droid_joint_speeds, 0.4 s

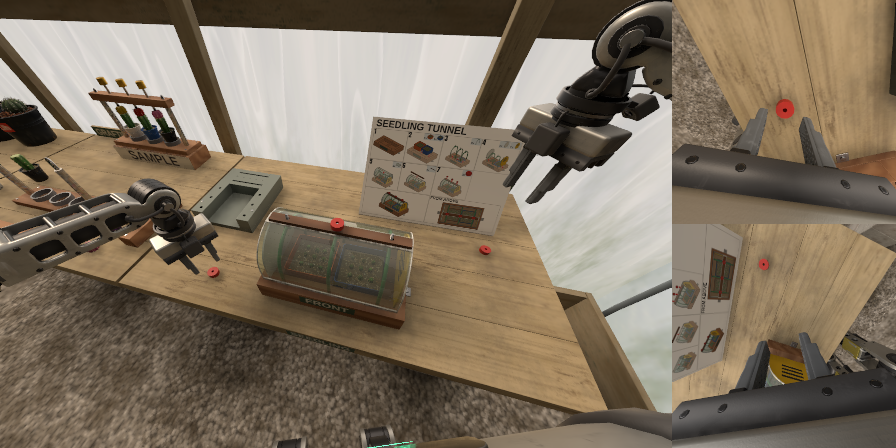R joints 88 73 -72 105 -86 106 109, 400 -370 287, 0 0 -100, -97 -23 0, 38. L joints 61 52 -77 90 -107 80 77, 463 285 58, 0 -1 -100, 64 -77 0, 42. Torso joints 474. Base. Head -6 47. Camera 119 -8 533, 68 -7 -73, -10 -99 0

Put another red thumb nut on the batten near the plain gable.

[0.00, 0.00, 0.00, 0.00, 0.00, 0.00, 0.00, 0.65, -0.06, -0.04, -0.02, -0.06, -0.04, -0.07, 0.00, 0.62, 0.000, 0.000, 0.000, 0.000, 0.00, 0.00]
